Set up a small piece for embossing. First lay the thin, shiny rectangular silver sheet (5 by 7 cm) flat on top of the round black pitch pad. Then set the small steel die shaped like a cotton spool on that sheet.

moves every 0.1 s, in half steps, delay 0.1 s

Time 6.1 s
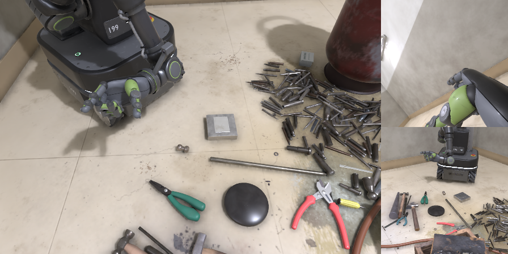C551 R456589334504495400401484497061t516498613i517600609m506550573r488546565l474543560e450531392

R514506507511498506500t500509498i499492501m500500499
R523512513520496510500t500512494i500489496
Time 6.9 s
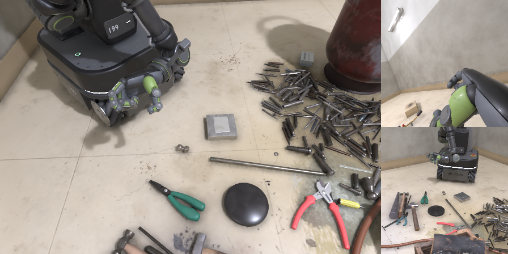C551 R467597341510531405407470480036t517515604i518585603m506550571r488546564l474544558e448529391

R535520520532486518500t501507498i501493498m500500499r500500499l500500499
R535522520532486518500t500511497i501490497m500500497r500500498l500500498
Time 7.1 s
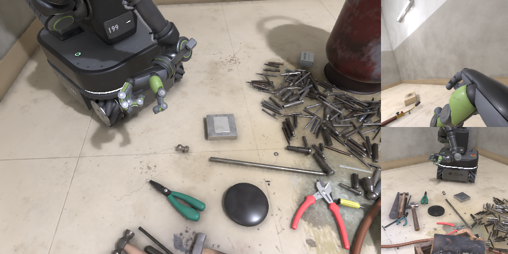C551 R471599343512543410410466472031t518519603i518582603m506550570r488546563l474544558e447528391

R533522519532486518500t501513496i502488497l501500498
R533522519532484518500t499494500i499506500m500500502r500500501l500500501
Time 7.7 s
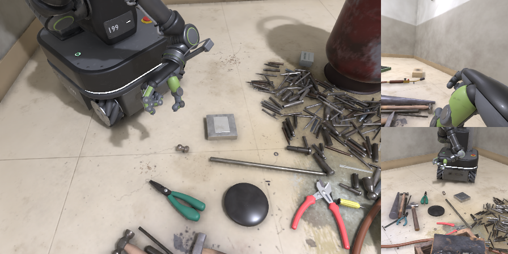C551 R482607349514573433425463445034t518517601i518584601m506550571r488546563l474544558e445528387

R532522518528478517500
R532522516528476517500
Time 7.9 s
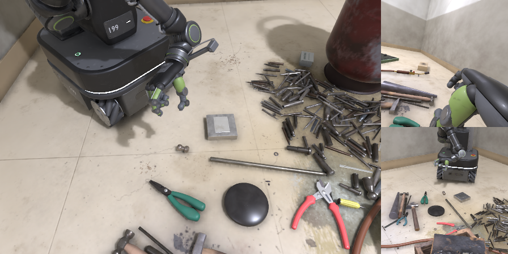C551 R485610352514580441432465436035t518516601i519585601m506550571r488546563l474544558e445529386

R532522516526476516500
R532522518526476516500
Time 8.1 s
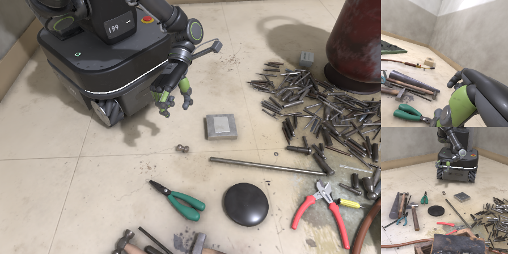C551 R488613354513586451440467427035t518516601i519585601m506550571r488546563l474544558e444529385

R530522518526474516500
R530522518524472515500
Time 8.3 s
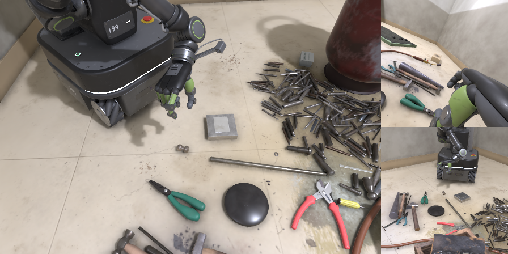C551 R492615356512591460448471420035t518516601i519585601m506550571r488546563l474544558e444530383

R532522518525472514500
R532522518523472513500
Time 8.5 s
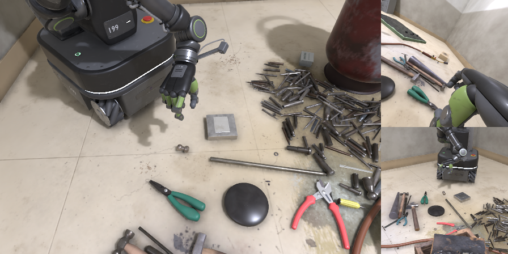C551 R495618358510595469459476412035t518516601i519585601m506550571r488546563l474544558e444531382

R528522517521470512500
R527522519521468512500
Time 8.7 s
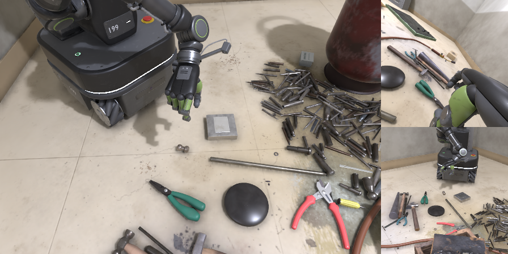C551 R498620360508597478469481407035t518516601i519585601m506550571r488546563l474544558e443532380

R527522519521468512500
R529524519521468512500
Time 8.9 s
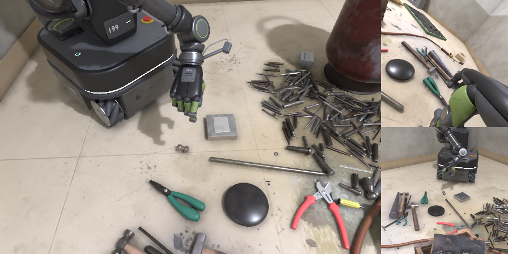C551 R501623362505599486480488403035t518516601i519585601m506550571r488546563l474544558e443533378

R530524518520466510500
R527522519518466509500
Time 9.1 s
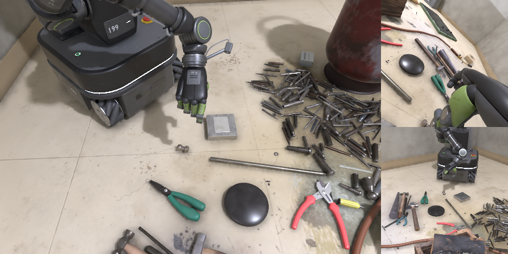C551 R504625364502600494492494400035t518516601i519585601m506550571r488546563l474544558e443535377

R525522518516466508500
R525522520517464506500
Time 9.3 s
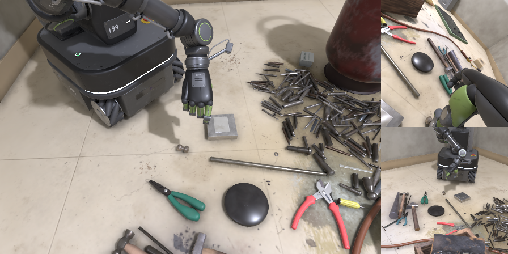C551 R506628366499600500505500400035t518516601i519585601m506550571r488546563l474544558e443536375

R525522518515464506500
R525522520513462505500
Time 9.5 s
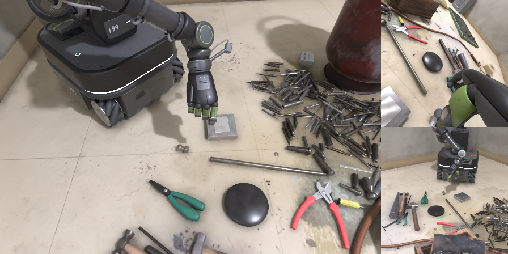C551 R509630368496600506518507402035t518516601i519585601m506550571r488546563l474544558e443538373

R523522519513462505500
R523520519512462502500
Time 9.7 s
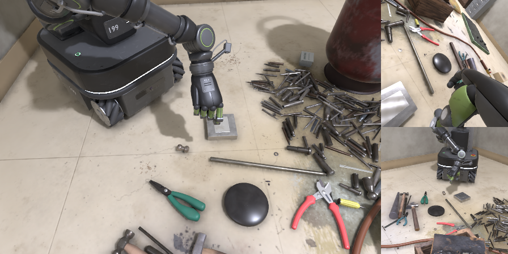C551 R511633371493599510531512406035t518516601i519585601m506550571r488546563l474544558e443540372

R523520519510462502500
R520520520508462501500
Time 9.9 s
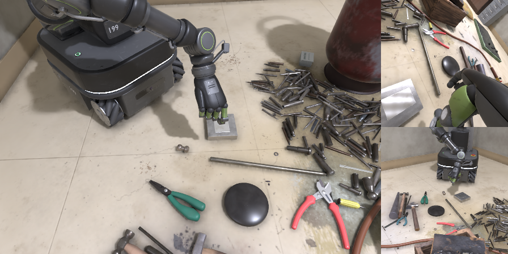C551 R513635373490599513543516411035t518516601i519585601m506550571r488546563l474544558e443542371

R518520520509462499500
R519520518507462498500
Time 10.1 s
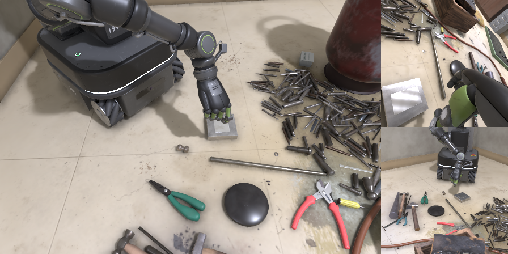C551 R515637375488598514555519419035t518516601i519585601m506550571r488546563l474544558e443544370

R518520520507462498500
R516518519506460496500
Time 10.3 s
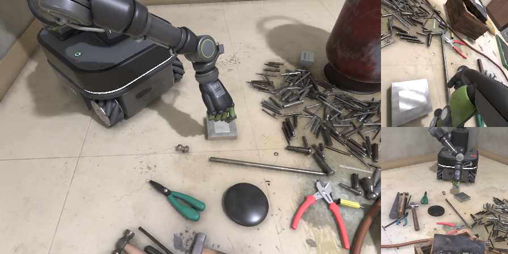C551 R517640377486598515566521427035t518516601i519585601m506550571r488546563l474544558e443546368

R515518518504460495500
R513518518502462494500
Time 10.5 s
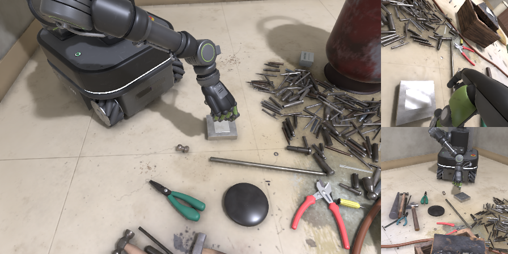C551 R519641379485598515576521438035t518516601i519585601m506550571r488546563l474544558e443548367

R512516519501462492500
R513516518499462491500
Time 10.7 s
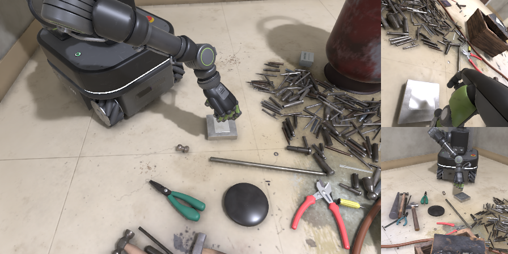C551 R520644381485598513584520449035t518516601i519585601m506550571r488546563l474544558e443550366

R510516519497462490500
R509514516497462490500
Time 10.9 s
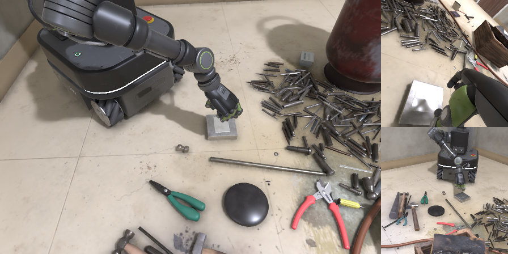C551 R522646383487599510592516465035t518516601i519585601m506550571r488546563l474544558e443552365

R507514515496462488500
R505512515494464487500
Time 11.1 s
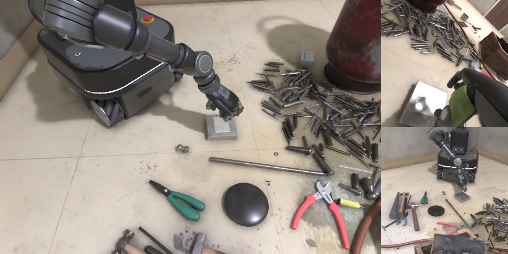C551 R523647384489599508596513475035t518516601i519585601m506550571r488546563l474544558e443552365

R503510516492464486500
R502508511492466486500
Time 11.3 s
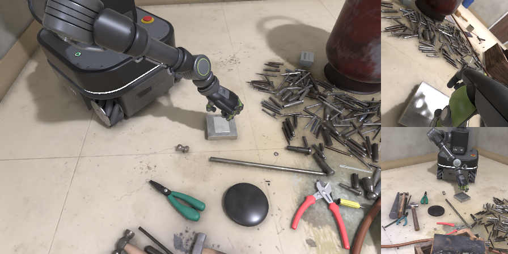C551 R523648386493600505599508487035t518516601i519585601m506550571r488546563l474544558e443553365

R499506508493474489500
R498504506496484492500
